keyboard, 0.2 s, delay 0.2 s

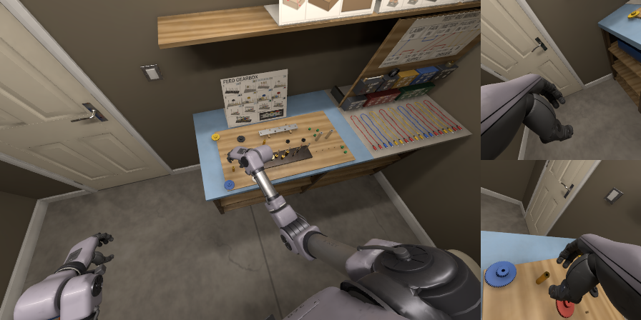R -23 760 385, -8 100 5, -84 -10 53, 44, tips 15 18 124, 23 77 125, 5 76 125, -13 76 122, -34 76 110. L -477 665 -11, 0 100 0, 49 0 -87, 44, tips 15 -18 124, 23 -76 126, 5 -76 125, -13 -76 122, -34 -77 109. Base. Head -29 62. Camera 871, 0 88 47, 100 0 0

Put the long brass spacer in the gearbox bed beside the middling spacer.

R> s1
